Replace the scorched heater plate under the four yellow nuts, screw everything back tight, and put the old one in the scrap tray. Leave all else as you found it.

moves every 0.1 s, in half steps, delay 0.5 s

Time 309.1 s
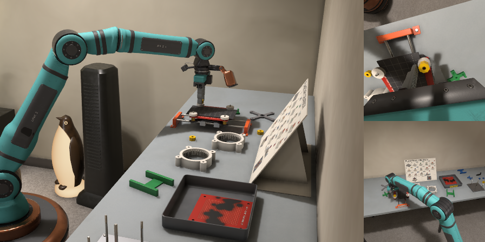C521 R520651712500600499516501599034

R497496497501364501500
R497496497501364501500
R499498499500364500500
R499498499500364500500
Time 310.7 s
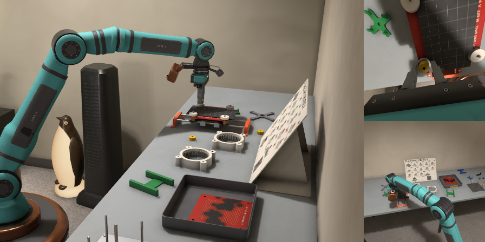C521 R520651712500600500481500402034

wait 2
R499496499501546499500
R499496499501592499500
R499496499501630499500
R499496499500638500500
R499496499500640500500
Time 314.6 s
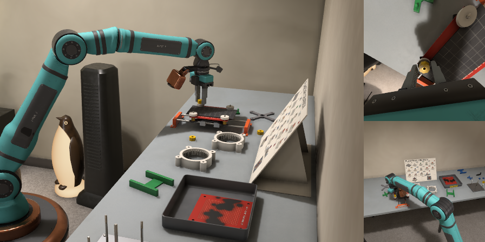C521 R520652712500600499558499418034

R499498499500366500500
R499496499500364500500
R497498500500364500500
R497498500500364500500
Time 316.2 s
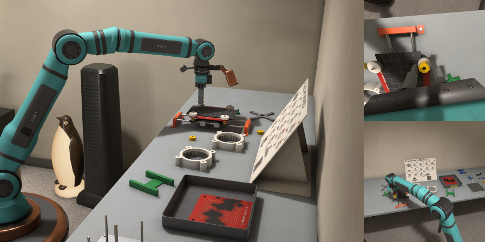C521 R520652712500600500501500600034

R499498499501364501500
R499498499500364500500
R499496499500364500500
R499498499500364500500
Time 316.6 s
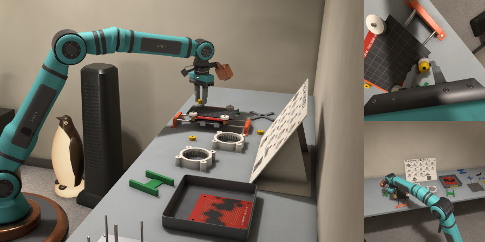C521 R520652712500600500429500570034

R499498499500364500500
R499498499500364500500
R499496499500364500500
R499496499499366501500
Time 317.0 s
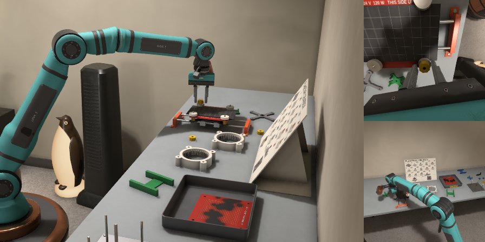C521 R520652712500600500400500497034

R499496499499396501500
R499498499499440501485
R499498499500478500500
hold
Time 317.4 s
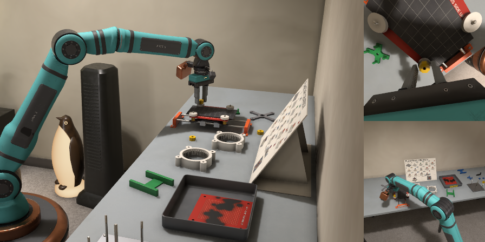C521 R520652712500600500433500426034

hold
hold
R499498499500500500494
hold
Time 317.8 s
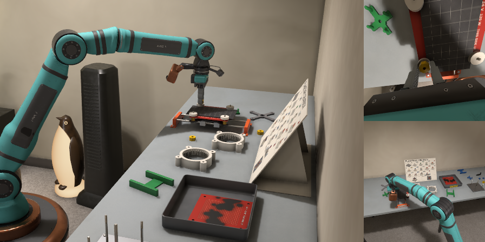C521 R520652712500600500483500401024

hold
R499498499500546500500
R499498499500592500500
R499498499500632500500
R497498500500640500500
R497498500500640500500
R497498500500640500500
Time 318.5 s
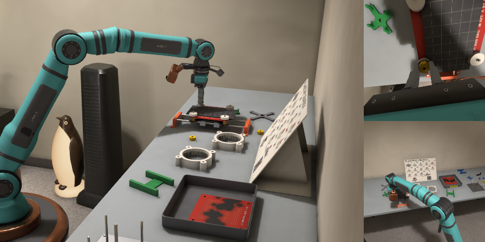C521 R520652712500600500483500401024

R499498499500640500500
R499498499500640500500
R499498499500640500500
R499498499500640500500
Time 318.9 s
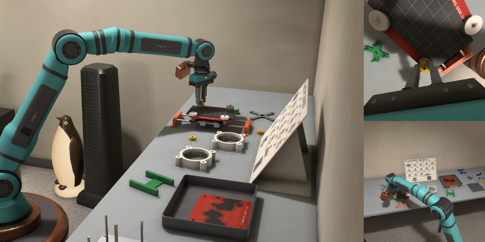C521 R520652712500600500422500437024

R500498500500642500500
R500498500500642500500
R500498500500642500500
R500498500500640500500
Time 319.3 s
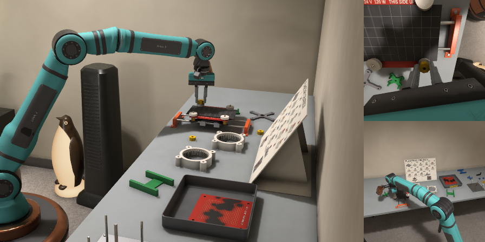C521 R520652712500600500401500515024

R500498500500640500500
R500498500500640500500
R500498500500640500500
R499498499500640500500
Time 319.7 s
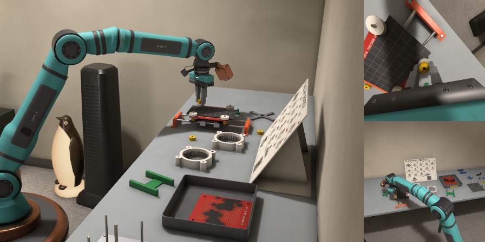C521 R520652712500600500445500583024

R499498499500640500500
R499498499500642500500
R499498499500642500500
R499498499500640500500
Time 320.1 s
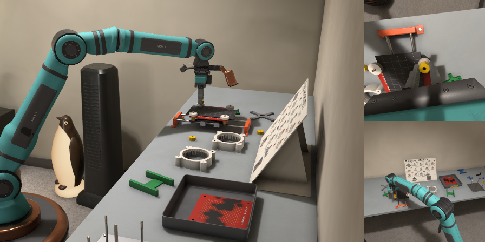C521 R520652712500600500524500597024

R499498499500640500500
R499498499500640500500
R499498499500642500500
R499498499500634500500
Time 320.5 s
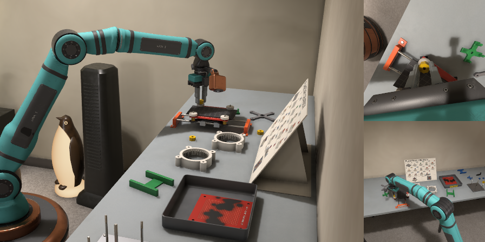C521 R520652712500600500588500548024

R499498499500606500500
R499498499500568500500
R499498499500534500500
R499498499500512500510
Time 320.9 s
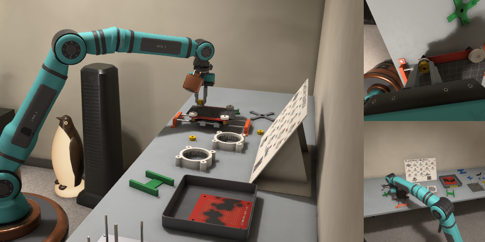C521 R520652712500600500594500467024

hold
R499498499500500500500
hold
R499496499500492500500
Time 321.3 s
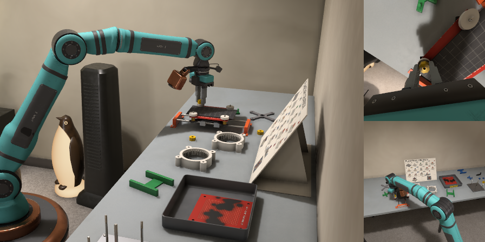C521 R520652712500600500560500420024

R499496499500456500500
R499496499500412500500
R499498499500378500500
R499498499500366500500
R499498499500364500500
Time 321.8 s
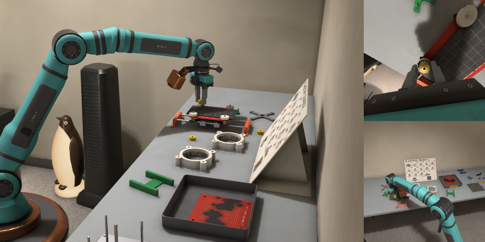C521 R520652712500600500558500418034

R499496499500364500500
R499496499501364499500
R497496500501364499500
R497498500501364499500
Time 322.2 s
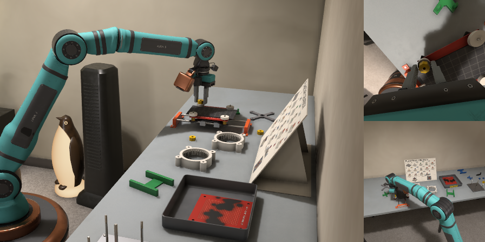C521 R520652712500600500590500456034

R499498499500364497500
R499498499500364497500
R499496499500364500500
R497496497500364500500
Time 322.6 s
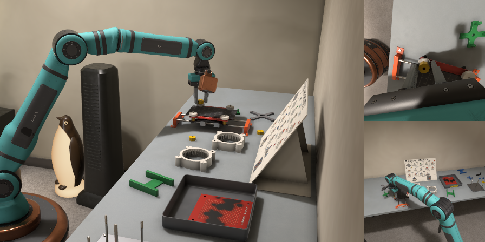C521 R520652712499600500594500534034

R499498499500364500500
R499498499501364499500
R499496499501364499500
R499496499500364500500
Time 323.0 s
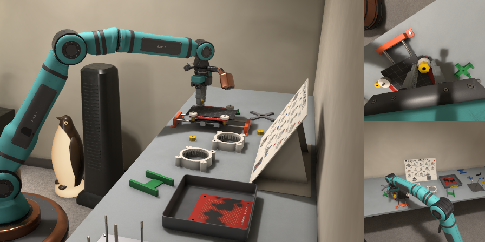C521 R520652712500600500540500591034

R499496499500364500500
R499498499500364500500
R499498499501364501500
R499498499501364501500
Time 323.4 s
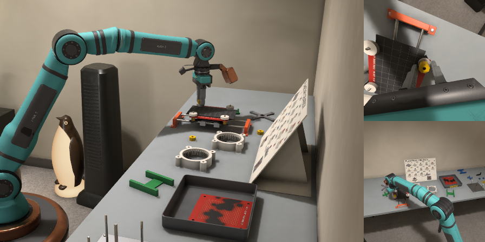C521 R520652712500600500462500592034

R499498499501364501500
R499498499500364500500
R497496497500364500500
R499496499500364500500
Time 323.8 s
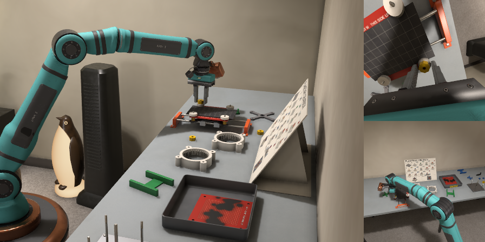C521 R520652712500600500407500537034

R499496499500364500500
R499498499500366500500
R499498499499396501500
R499498499499440501486
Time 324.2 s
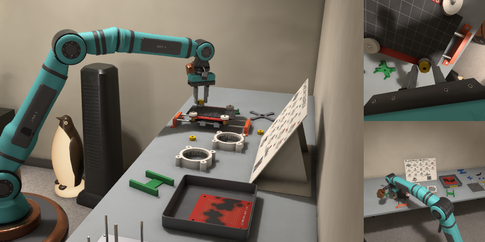C521 R520652712500600500409500458034

hold
R499498499500496500500
hold
R499498499500500500494
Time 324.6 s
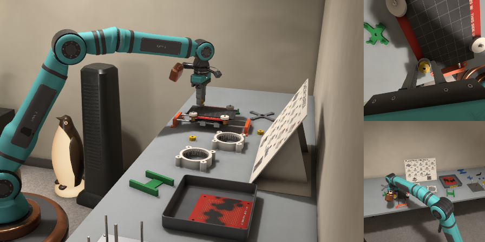C521 R520652712500600500467500406034

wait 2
R499498499500546500500
R499498499500592500500
R499498499500628500500
R499498499500636500500
R499498499500638500500
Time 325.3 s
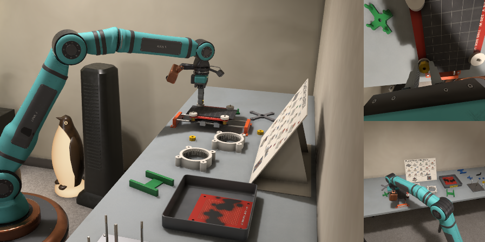C521 R520652712500600500483500401024

R499498499500638500500
R499498499500638500500
R499498499500638500500
R499498499500638500500
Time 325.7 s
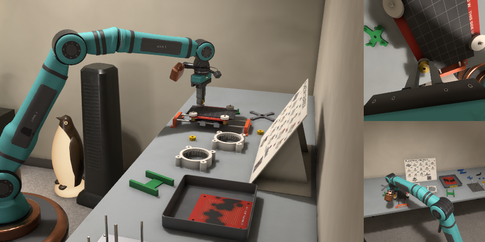C521 R520652712500600500445500416024

R499498499500638500500
R499498499500638500500
R499498499500640500500
R499498499500640500500
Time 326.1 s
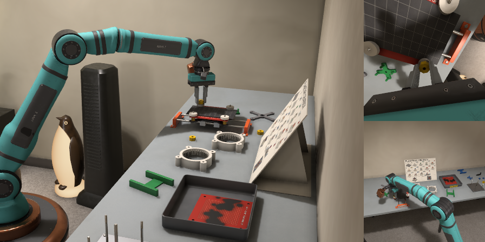C521 R520652712500600500402500482024

R499498499500638500500
R499498499500638500500
R499498499500638500500
R499498499500638500500
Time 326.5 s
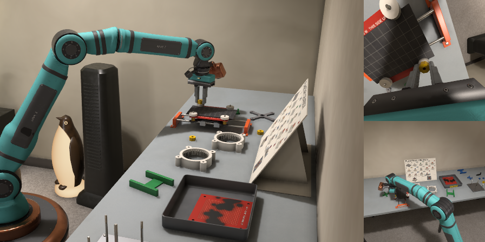C521 R520652712500600500420500559024

R499498499500638500500
R499498499500638500500
R499498499500638500500
R499498499500638500500
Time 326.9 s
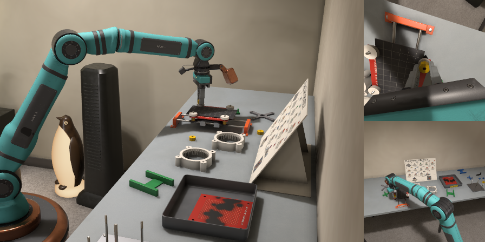C521 R520652712500600500489500599024

R499498499500638500500
R499498499500640500500
R499498499500640500500
R499498499500638500500
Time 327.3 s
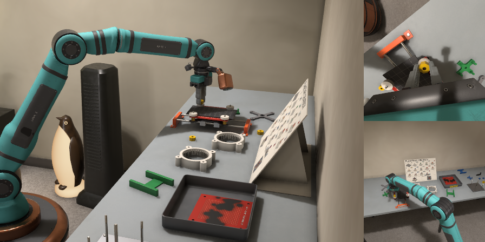C521 R520652712500600500565500576024

R499498499500638500500
R499498499500616500500
R499498499500584500500
R499498499500546500500
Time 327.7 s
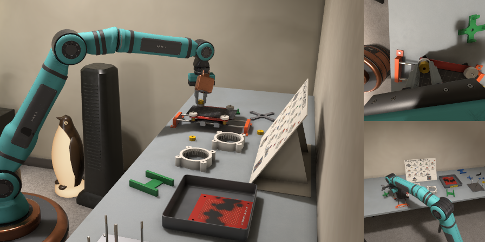C521 R520652712500600500600500505024

R499498499500520500510
hold
hold
R499496499500470500500
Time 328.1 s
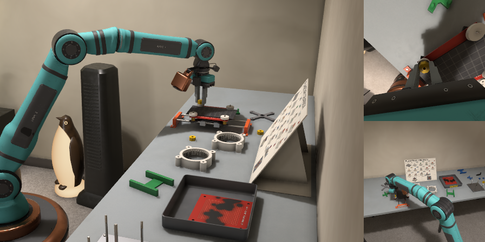C521 R520652712500600500573500432024

R499496499500426500500
R499496499500386500500
R499498499500368500500
R499496499500364500500
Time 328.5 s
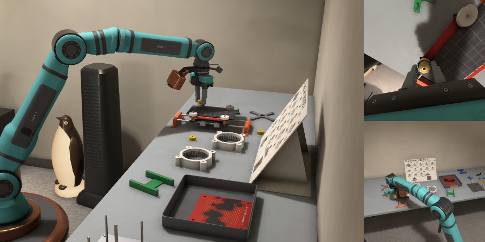C521 R520652712500600500557500418034

R499496499500362500500
R499496499501362499500
R499498499501362499500
R497498500501362499500
